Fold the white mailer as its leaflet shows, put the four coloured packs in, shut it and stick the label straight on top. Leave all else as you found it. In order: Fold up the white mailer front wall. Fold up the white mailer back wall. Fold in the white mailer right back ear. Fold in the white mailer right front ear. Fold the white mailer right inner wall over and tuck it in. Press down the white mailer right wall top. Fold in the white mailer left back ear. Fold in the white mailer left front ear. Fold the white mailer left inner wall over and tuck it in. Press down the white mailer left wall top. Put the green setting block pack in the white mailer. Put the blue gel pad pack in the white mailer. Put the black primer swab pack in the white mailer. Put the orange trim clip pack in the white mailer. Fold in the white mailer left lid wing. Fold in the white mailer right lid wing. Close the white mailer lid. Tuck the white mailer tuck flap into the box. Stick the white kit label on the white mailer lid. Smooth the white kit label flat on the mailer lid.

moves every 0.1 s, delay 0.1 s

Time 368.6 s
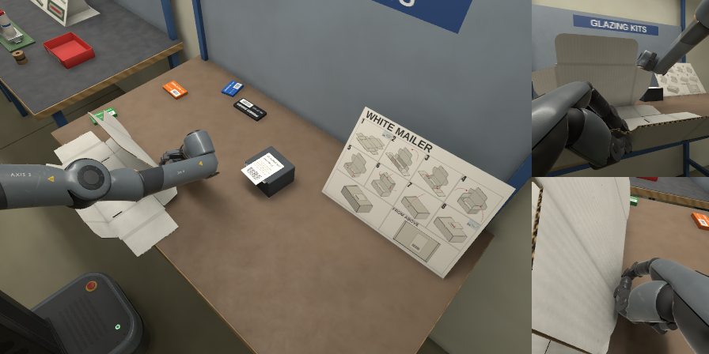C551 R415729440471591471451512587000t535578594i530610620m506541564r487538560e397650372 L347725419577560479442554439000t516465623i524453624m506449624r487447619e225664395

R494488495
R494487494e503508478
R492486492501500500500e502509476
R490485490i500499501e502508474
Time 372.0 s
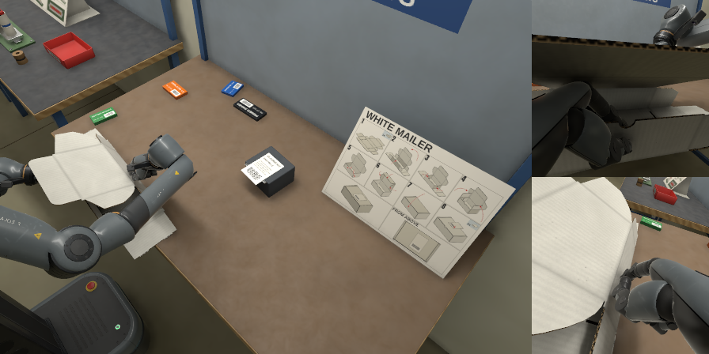C551 R399718425477595477444507583000t536577594i530610621m506541564r487538560e399659337 L351723424567567468435533432000t517464623i524451624m506450624r487448618e226666397

Ri500500499
R498502499 L503498502500500500500
R497503496500499499500 L503498502499500501500
R495504494501499499500i500499500 L503497502498500502500
R494505492502499500500 L503497502497500502500
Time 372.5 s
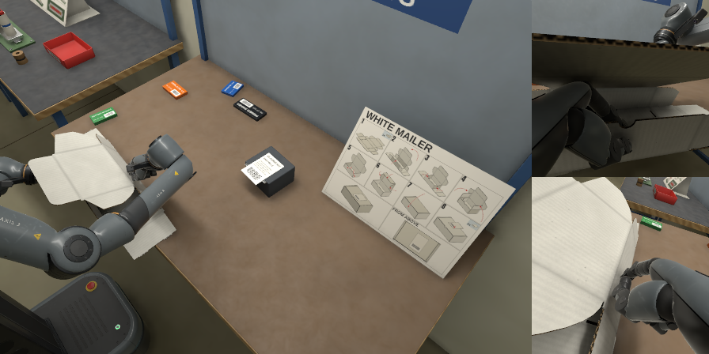C551 R399718424477595477445507583000t536577594i530611620m506541564r487538560e398660336 L351723424566568468434532432000t517464623i524451624m506450624r487448618e226666398

R494505492502499500500 L503497502496500503500
R494505492501499500500i500499501 L503497502496499504500
R494505493501499499500 L503497502495499504500
R494505494i500499501 L503498503493499506500
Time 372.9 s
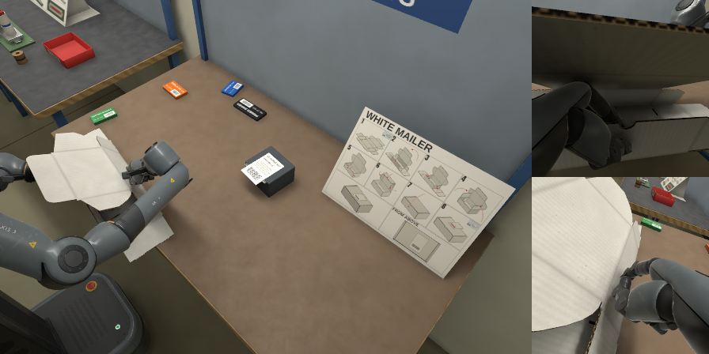C551 R397719421478596481446504584000t536577594i530610620m506541564r487538560e397661331 L351723424562570464432524431000t516464623i524452624m506450624r487448619e226667398

R494505495500498499500i500499501 L503498503491500508500t506467484m500501499r500502499
R495506496500498499500 L504498503489500509500
R495506496500498499500 L504499503489499510500
R495506496500498499500 L503500502489499510500
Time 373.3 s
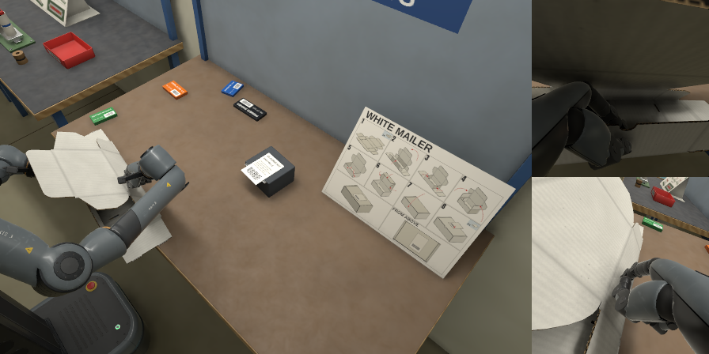C551 R396720420479596483447504585000t536577594i530611620m506541564r487538560e396661328 L351723424554571455430508429000t516464623i524452624m506449624r487447619e227668401

R495506496500498499500 L502500502489500509500
R496505497 L502500501492500505500
Ri500498501
hold
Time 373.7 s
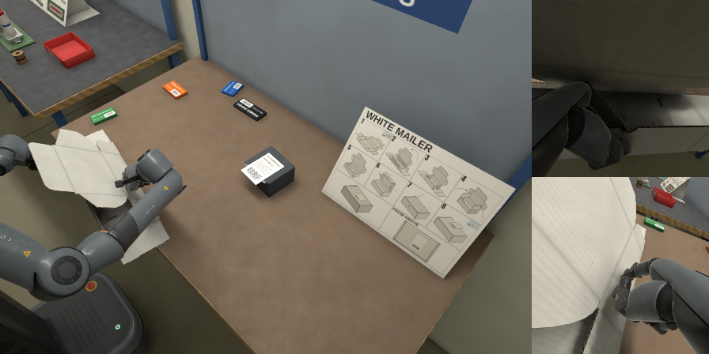C551 R394721419480597484447503585000t536577594i530611620m506541564r487538560e395661326 L352722424545572447431490428000t515464623i523453624m506448624r487445619e230670404

hold
R498504503498496501500 L501500500496499501500t508467484m500503499
R498505507497493503500 L502501501495499502500
R497505509497491503500 L503501502494500502500
